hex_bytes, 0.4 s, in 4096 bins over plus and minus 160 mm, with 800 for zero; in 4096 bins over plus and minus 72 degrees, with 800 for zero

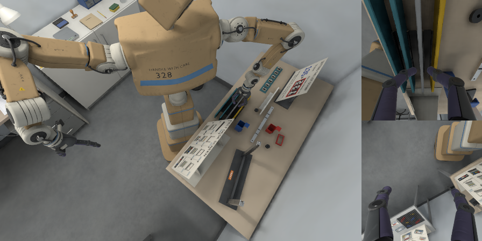R -463 680 182, 0 100 0, 97 0 25, 126, tips 0 -74 146, 0 74 147. L 344 1060 599, -16 97 -20, 77 0 -63, 22, tips 0 20 146, 0 -19 147. Base. Camera 1149, -5 91 41, 100 5 0

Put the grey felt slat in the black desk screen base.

80080080080080080000080080080080080080086E7EE9A3800800800D3D800800800800800800800800800
